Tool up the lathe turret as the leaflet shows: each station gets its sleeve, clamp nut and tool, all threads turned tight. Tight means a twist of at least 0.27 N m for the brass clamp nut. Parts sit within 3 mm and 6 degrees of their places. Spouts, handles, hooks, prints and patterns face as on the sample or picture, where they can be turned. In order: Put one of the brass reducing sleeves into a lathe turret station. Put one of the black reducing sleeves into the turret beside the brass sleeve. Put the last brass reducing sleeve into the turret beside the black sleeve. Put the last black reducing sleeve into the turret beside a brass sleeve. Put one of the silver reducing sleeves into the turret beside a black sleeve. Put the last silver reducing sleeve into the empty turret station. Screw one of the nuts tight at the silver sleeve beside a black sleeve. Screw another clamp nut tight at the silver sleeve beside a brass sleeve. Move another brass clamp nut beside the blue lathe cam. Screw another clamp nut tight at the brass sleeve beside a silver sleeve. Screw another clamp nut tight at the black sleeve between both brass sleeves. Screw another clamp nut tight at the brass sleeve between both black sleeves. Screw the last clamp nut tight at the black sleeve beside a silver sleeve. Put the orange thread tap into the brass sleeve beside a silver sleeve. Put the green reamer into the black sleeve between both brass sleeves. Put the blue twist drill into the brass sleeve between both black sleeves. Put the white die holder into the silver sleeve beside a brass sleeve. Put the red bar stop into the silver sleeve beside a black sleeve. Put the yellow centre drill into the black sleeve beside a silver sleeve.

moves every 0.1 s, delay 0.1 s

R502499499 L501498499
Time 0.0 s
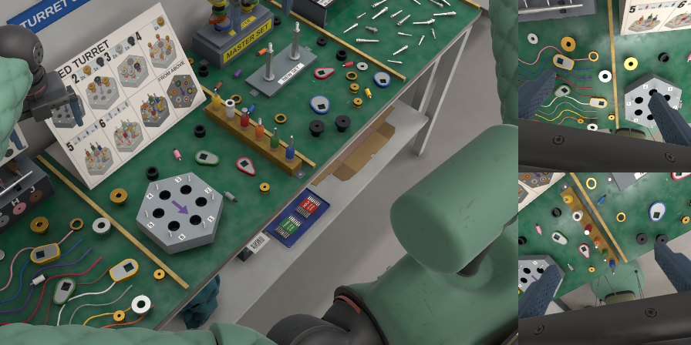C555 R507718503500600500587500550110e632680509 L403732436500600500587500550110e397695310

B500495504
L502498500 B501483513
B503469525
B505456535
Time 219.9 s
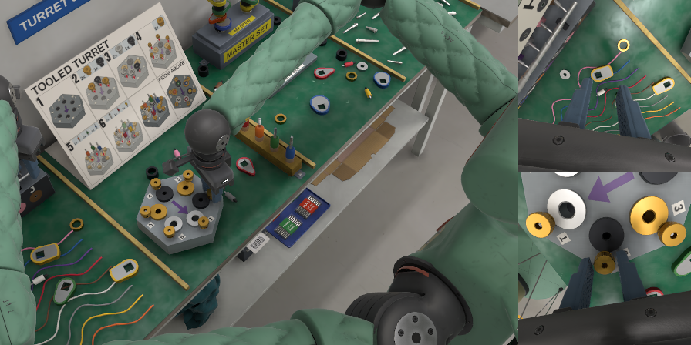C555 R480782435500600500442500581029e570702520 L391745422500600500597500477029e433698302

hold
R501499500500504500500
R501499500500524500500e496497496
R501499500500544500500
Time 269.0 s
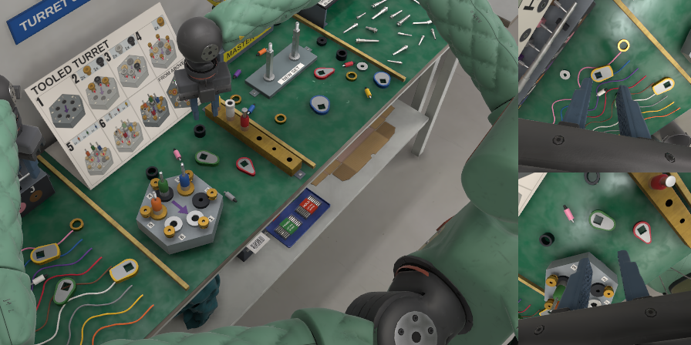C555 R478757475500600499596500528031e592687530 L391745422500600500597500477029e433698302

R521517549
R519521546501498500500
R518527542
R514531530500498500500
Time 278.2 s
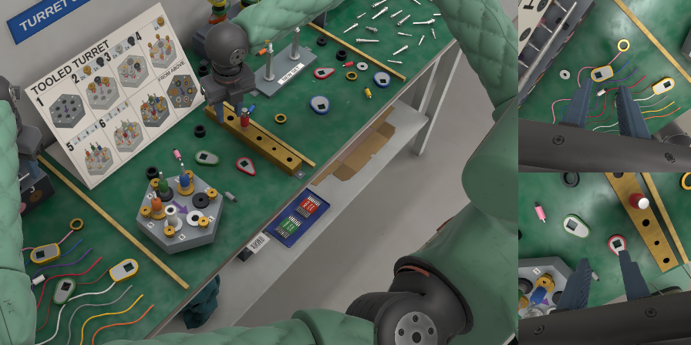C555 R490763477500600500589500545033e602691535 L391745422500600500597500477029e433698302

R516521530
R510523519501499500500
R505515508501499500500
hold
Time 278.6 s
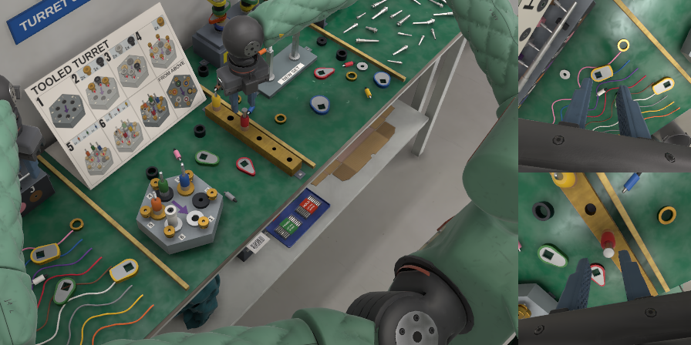C555 R497774491500600500588500548033e612698541 L391745422500600500597500477029e433698302

hold
hold
R502508500
R502518501
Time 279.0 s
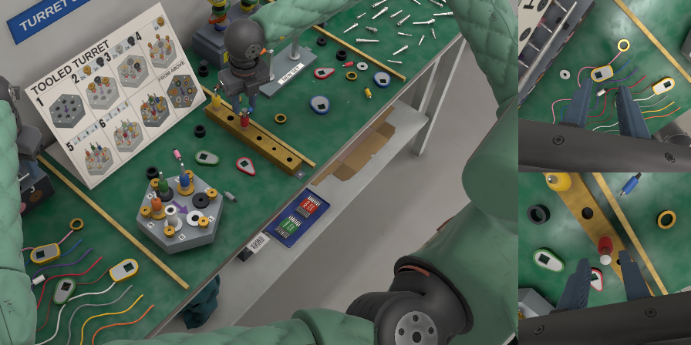C555 R497774491500600500588500548033e612698541 L391745422500600500597500477029e433698302

R502523501e492514501
R501521500e491512500
R501517499
R502513499
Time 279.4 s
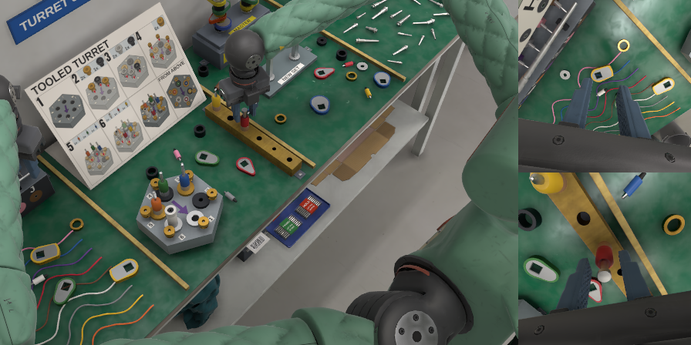C555 R497783491500600500588500548033e611702542 L391745422500600500597500477029e433698302

R502506500
hold
hold
hold
R501499500500500500467
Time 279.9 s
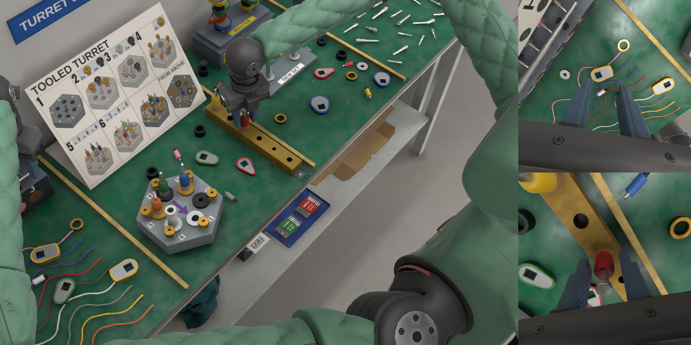C555 R498787491500600500588500548033e610704542 L391745422500600500597500477029e433698302

hold
hold
hold
hold
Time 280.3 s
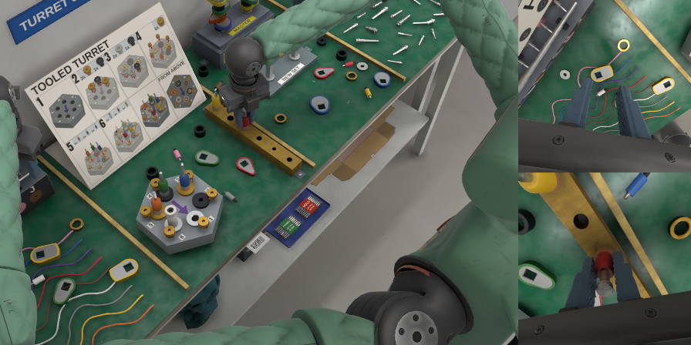C555 R497787491500600500588500548021e610704542 L391745422500600500597500477029e433698302

hold
R501494500
R501486500
R501477500
R501470499
R499466492e495486495
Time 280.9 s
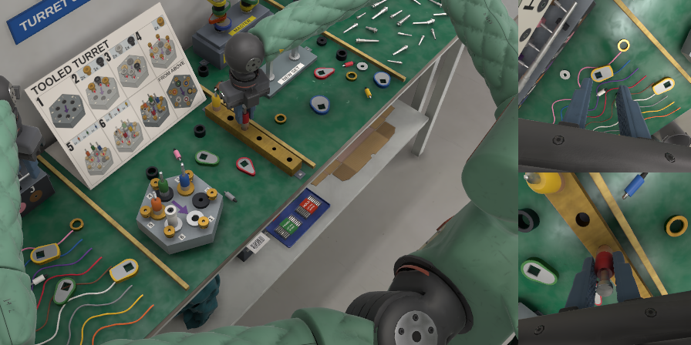C555 R497781491500600500588500548021e612700541 L391745422500600500597500477029e433698302

R495463481e486483491
R489464468e476483487
R485473458e467487484
R483481452e462491482
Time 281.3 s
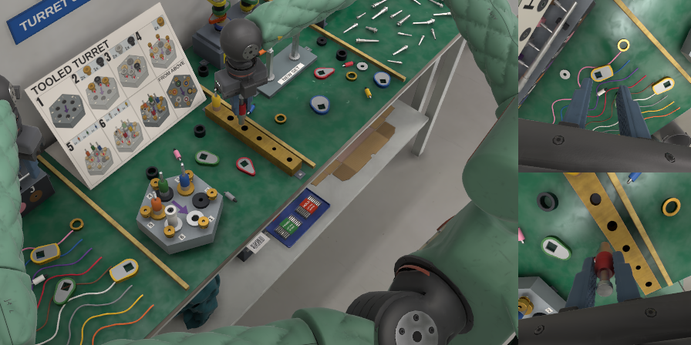C555 R494767481500600500588500548021e604692536 L391745421500600500597500477029e433698302

R483485450e460492480
R483487451
R483488451
R483490450
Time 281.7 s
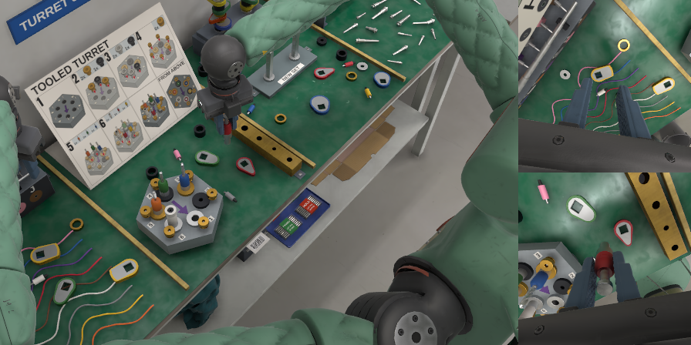C555 R487762463500600500588500548021e592688530 L391745422500600500597500477029e433698302

R483492449e459496473
R483495449e459498472
R483497450e460501471
R484502450e460505470
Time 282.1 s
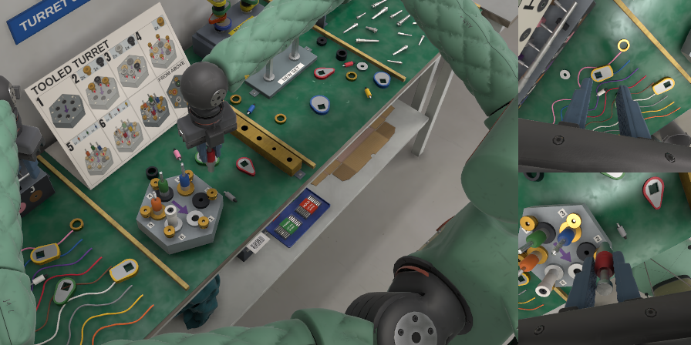C555 R479759441500600500588500548021e576685519 L391745422500600500597500477029e433698302

R485510455e462509471
R488518466e469513478
R495525482
R500522495
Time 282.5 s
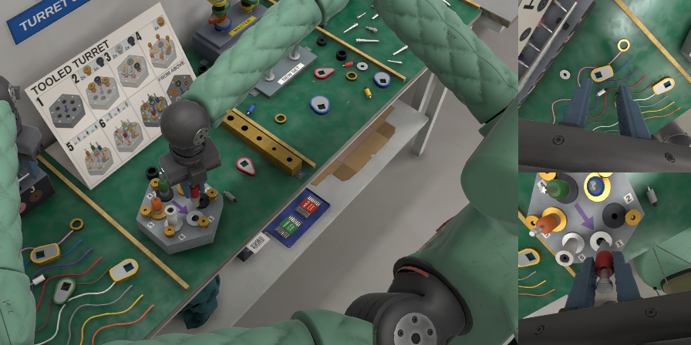C555 R472764422500600500588499548021e562686507 L391745422500600500597500477029e433698302

hold
hold
hold
hold
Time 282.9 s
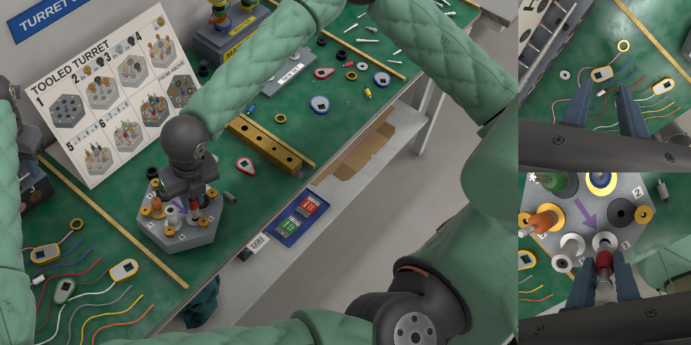C555 R471770420500600500588500548021e560689507 L391745422500600500597500477029e433698302

R501501501
R501504502
R501505502
R501504500
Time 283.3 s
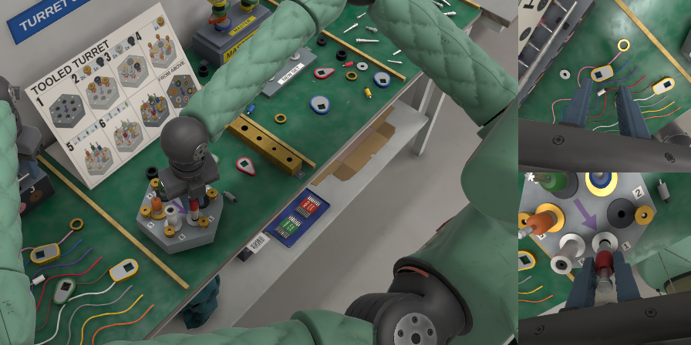C555 R471772421500600500588500548021e560690507 L391745421500600500597500477029e433698302

R501506500
R501510500
R501510500
R501509500
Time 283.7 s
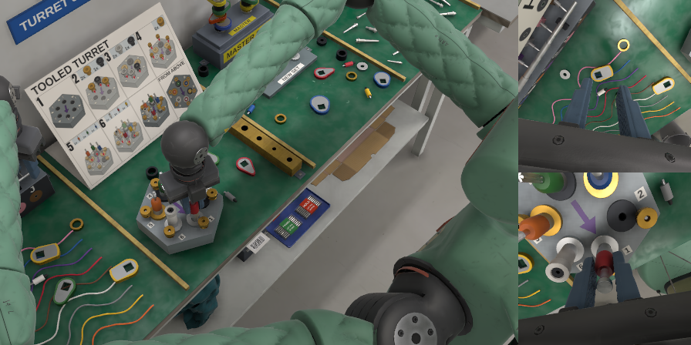C555 R471775421500600500588500548021e559692507 L391745421500600500597500477029e433698302

R501507500
R501505500
hold
hold
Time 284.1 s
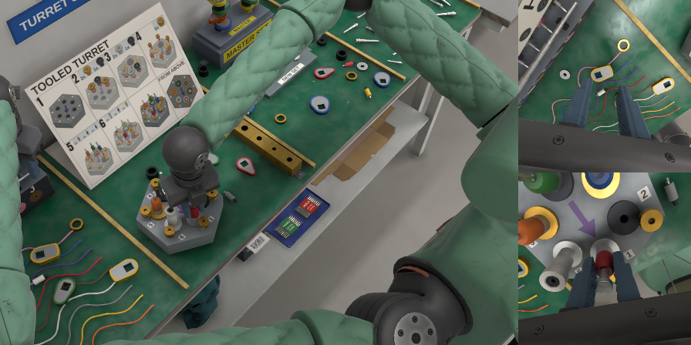C555 R471778421500600500588500548021e558694507 L391745422500600500597500477029e433698302

hold
R501503501499500500511
hold
R501503501500500500500
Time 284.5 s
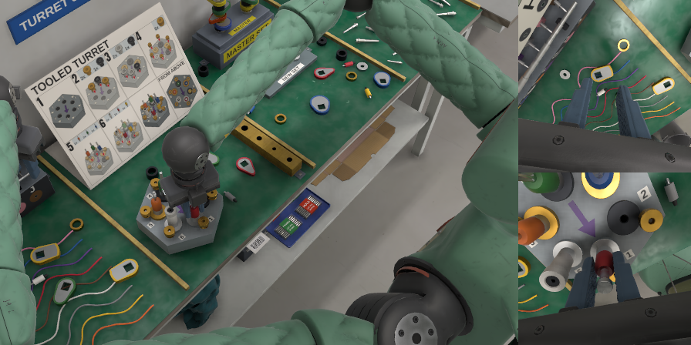C555 R471779421500600500588500548031e558695508 L391745422500600500597500477029e433698302

hold
R502490499
R502478499
R502465500e503486497
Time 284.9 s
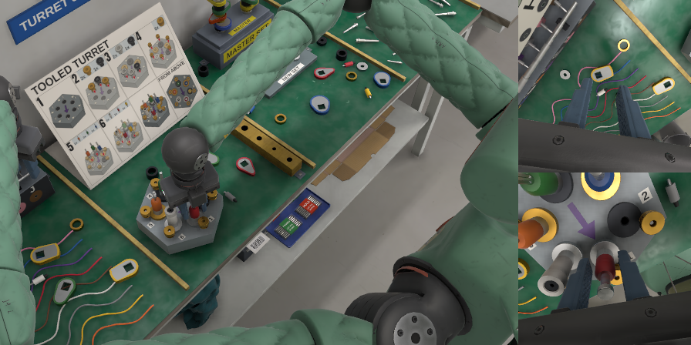C555 R471777421500600500588500548032e559693508 L391745422500600500597500477029e433698302

R502456501e504481496
R502455509
R503463523
R504476538
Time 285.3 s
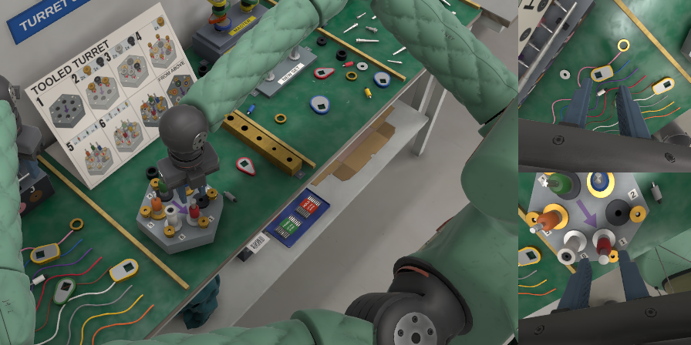C555 R471762422500600500588500548032e562685508 L391745422500600500597500477029e433697302

R505488548
R506497551
R506501551e522510521
R506504549e520510518
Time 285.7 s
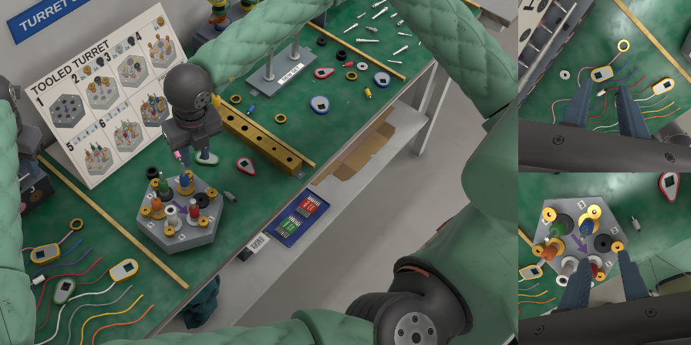C555 R473756442500600500588500548032e574685517 L391745422500600500597500477029e433698302

R506505550e520512518
R506505550e518514517
R506506550e517514516
R506508551e517515515
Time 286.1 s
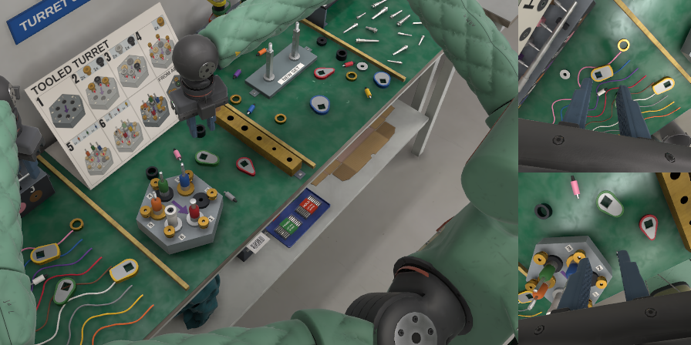C555 R475759463500600499588500548032e584688526 L391745422500600500597500477029e433698302

R506509549e515515513
R506510550
R505511548
R505515548
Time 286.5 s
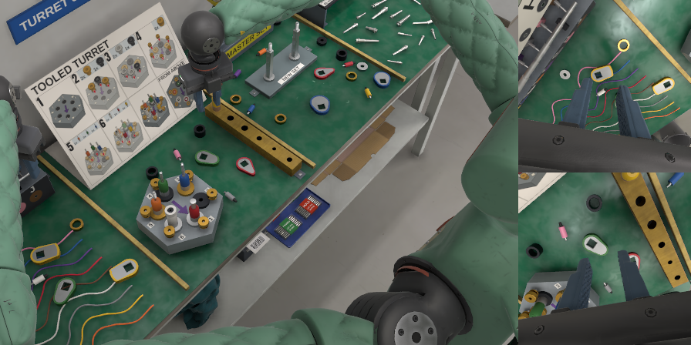C555 R477763485500600499588500548032e594693532 L391745422500600500597500477029e433698302

R505518546
R505521537
R504521523e500515504
R502517511
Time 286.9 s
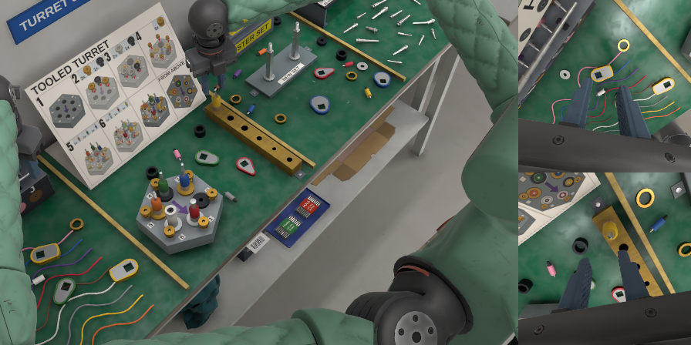C555 R479773505500600499588500548032e601701538 L391745422500600500597500477029e433698302

R501507503
hold
R501498500
hold
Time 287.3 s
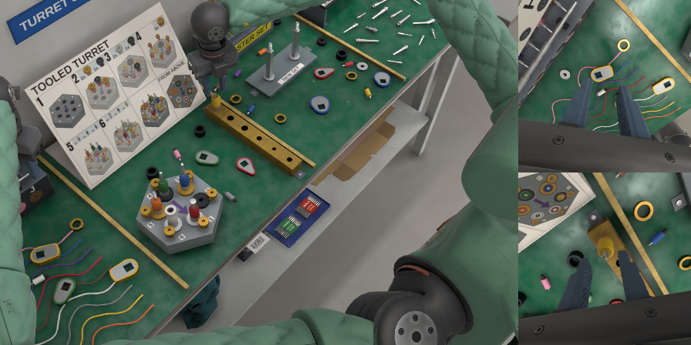C555 R479776507500600500588500548032e601702538 L391745422500600500597500477029e433698301

R502503501
R502510501
R502516501
R501517501
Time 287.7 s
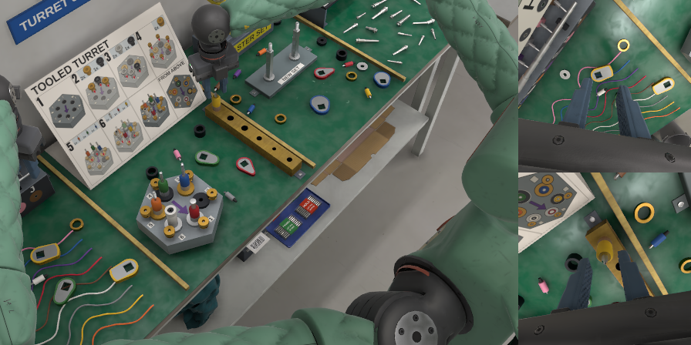C555 R479779507500600500588500548032e601703538 L391745422500600500597500477029e433698302

R501516500
R501514500
R502510500
R502504500
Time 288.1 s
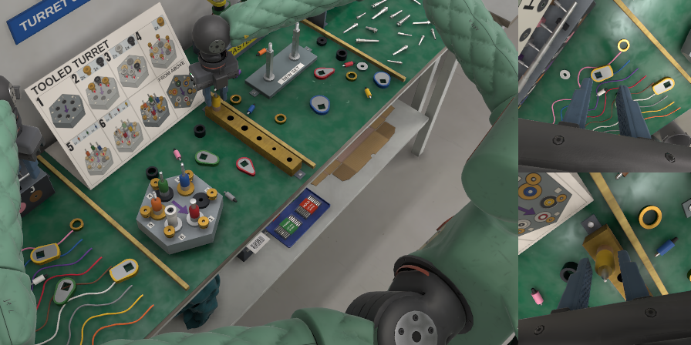C555 R479787508500600500588500548032e600707539 L391745422500600500597500477029e433698302

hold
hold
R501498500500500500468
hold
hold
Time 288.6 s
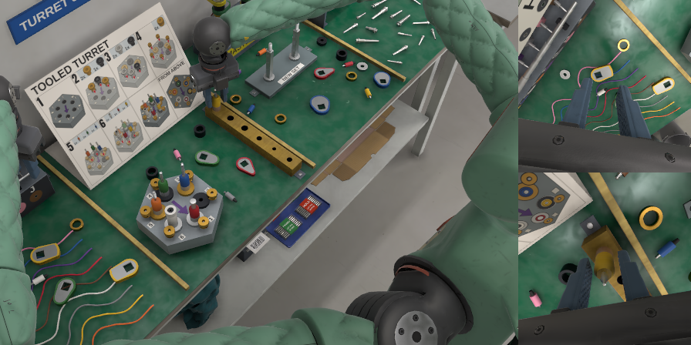C555 R479787508500600500588500548021e600708539 L391745422500600500597500477029e433698302

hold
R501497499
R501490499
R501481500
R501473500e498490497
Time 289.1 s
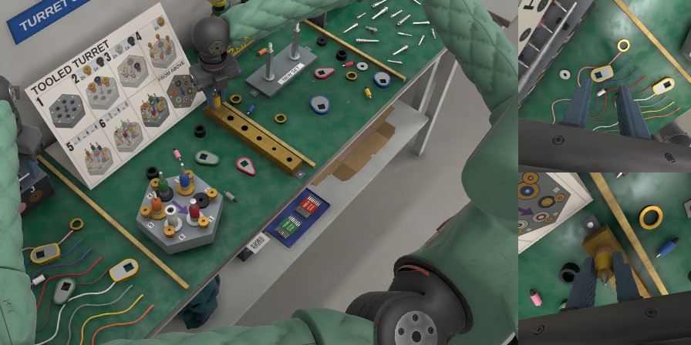C555 R479785507500600500588500548021e600706539 L391745422500600500597500477029e433698302

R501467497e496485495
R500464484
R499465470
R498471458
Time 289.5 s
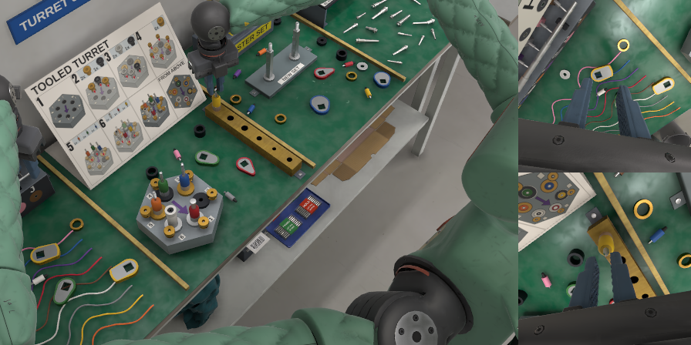C555 R479773505500600500588500548004e600700537 L391745422500600500597500477029e433698301

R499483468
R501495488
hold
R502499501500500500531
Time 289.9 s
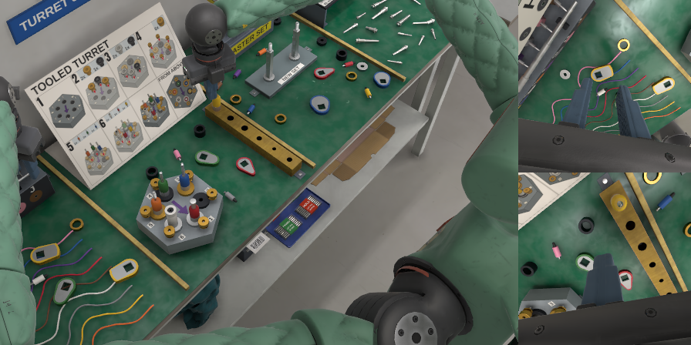C555 R478766493500600500588500548000e597695535 L391745421500600500597500477029e433698302

R502502505
R502509513500499501500
R503514521
R503515524500499500500
